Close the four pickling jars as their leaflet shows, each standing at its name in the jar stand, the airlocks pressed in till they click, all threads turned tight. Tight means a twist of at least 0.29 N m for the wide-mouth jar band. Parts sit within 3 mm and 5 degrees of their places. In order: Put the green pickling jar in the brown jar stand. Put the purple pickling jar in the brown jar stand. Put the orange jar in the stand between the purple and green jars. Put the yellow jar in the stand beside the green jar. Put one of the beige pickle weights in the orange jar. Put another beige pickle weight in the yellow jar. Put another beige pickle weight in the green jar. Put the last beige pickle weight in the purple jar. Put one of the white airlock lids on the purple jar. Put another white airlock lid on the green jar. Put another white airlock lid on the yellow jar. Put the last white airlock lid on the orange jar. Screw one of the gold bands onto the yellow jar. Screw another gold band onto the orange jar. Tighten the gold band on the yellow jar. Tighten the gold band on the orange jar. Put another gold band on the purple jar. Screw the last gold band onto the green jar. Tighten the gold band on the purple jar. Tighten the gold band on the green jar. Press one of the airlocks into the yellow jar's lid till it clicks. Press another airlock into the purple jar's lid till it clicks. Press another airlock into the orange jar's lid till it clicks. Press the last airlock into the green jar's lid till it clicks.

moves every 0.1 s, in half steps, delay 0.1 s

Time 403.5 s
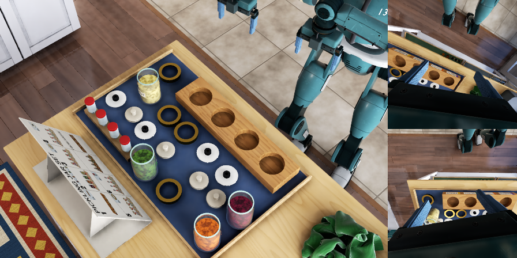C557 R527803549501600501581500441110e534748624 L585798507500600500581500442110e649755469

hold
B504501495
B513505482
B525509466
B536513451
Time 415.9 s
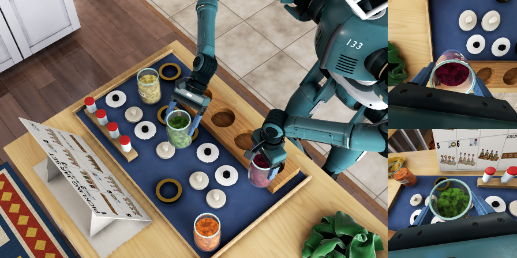C557 R483839476461565435414499551082e509786584 L547837440492600496453500588081e618762415

R589484564498482499500e513496578 L542496565503502499500
R589484564500482500500e517494573 L534502551
R586490562500484500500e520498572 L523508534500504500500
R581494558498484499500e522502566 L514510520
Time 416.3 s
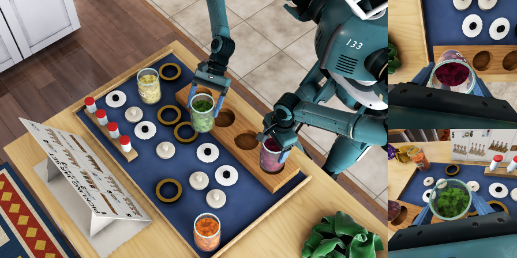C557 R504837490471566430408500539082e513785600 L555838452492600496455500589081e619761415

R569500550497482501500e522504555 L505506510
R556504538499482502500
R540512526500482500500
R523514513500484500500
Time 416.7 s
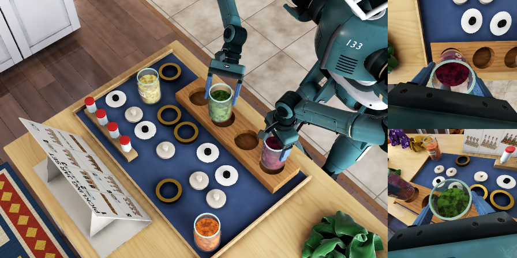C557 R514839497480565427403500526082e517786610 L555839453492600496455500590081e618761415

R511510506500490500500
R504502501500494500500
R502498501 L502496501
hold
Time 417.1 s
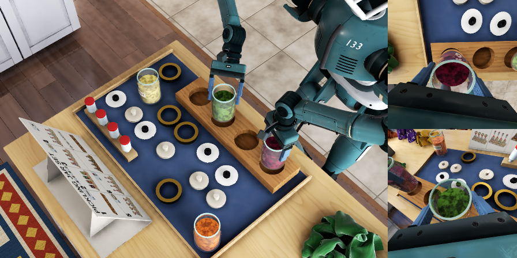C557 R515840498483566426402500522082e517787611 L555839453492600496455500590081e618761415

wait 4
R501496503 L502496501
hold
hold
hold
R503504499 L502502501
R503510499 L502508501
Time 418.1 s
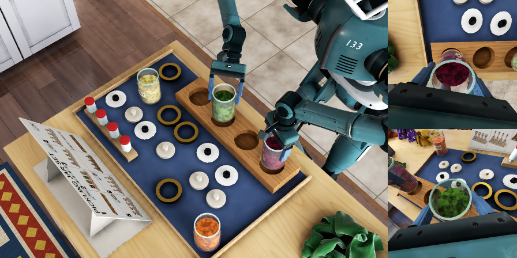C557 R515841498483566426402500522082e517787611 L555840453492600496455500590081e618761415

R503516499498500499500 L502516501
R500520500 L500520500
R499528502 L502526501
R501530503 L502530501
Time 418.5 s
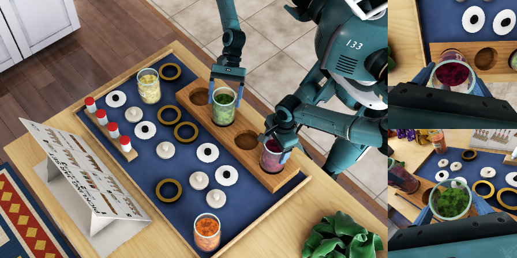C557 R515846497483565426402500522082e517790610 L555845453492600496455500589081e617763415

R502528501 L502528501
R502522501e498508493 L502524501
R501516503e500504496 L501514503
R501510503e500502500 L502510501
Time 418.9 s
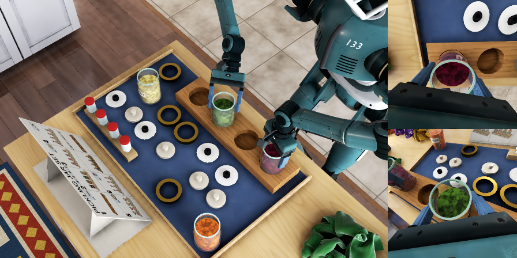C557 R515852498483565426402500522082e516792609 L555851453492600496455500590081e615766415

R502506501 L502506501
R502502501 L502502501
R502504501
hold
hold
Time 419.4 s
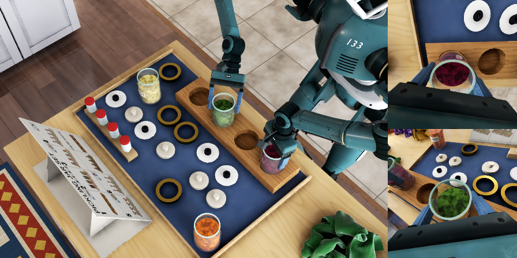C557 R515852498483565426402500522082e516793609 L555852453491600496455500589081e615766415

R500498500 L500496500500500500500
hold
hold
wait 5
R500500500500500500512 L500500500500500500513
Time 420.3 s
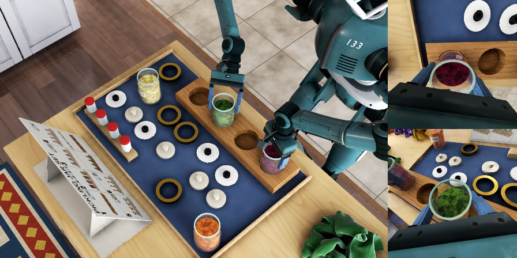C557 R515852498484565426402500522082e516793609 L555852453491600496455500590081e615766415

hold
hold
hold
R502500501 L502498501
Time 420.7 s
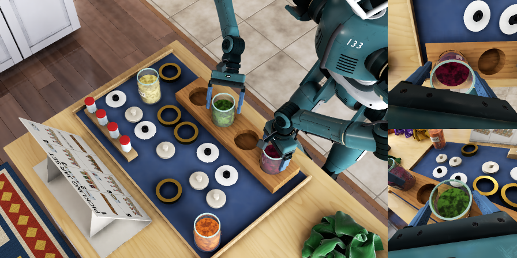C557 R515852498484565426402500522094e516793609 L555852453491600496455500590094e615766415

R502494501 L502490501
R502484501 L502478501
R502466501 L502460501
R497452501 L497444497
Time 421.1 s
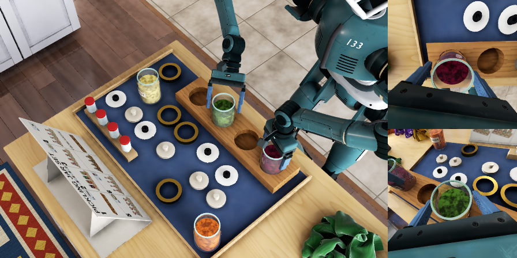C557 R516848498484565426402500522094e516791610 L555847453491600496455500590094e616764415

R486444508504504495500 L482438478499500502500
R471448515511510489508 L464444459496500505508
R451464522515516484500 L446464439495498509500
R433482530516520480500e507468505 L436484427493496512500
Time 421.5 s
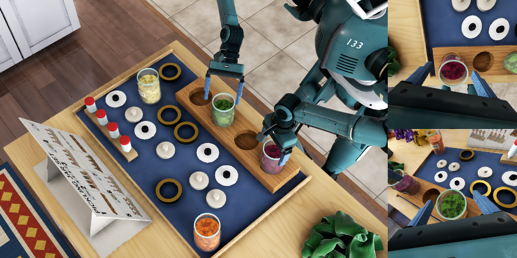C557 R509838501483571431404506529102e518784612 L548835445488599494455500589102e619761414

R425492536517520479500 L432494421491496514500e490506503
R425494536519522479500 L430496418491498514500e484510503
R426496538519524479500 L430496420490498515500e482514502
R426498536520524482500 L430500418492498516500e480518503
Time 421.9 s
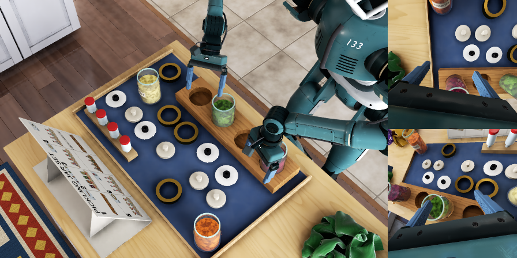C557 R495837508485580442411515543102e518780612 L535834429480597488453501588102e616764415

R426500536520524482500 L430502418492498514500
R425500536519524484500 L430500420491496514500
R424502538519526484500 L430502420490496515500
R424504538518528486500 L432504421492498516500
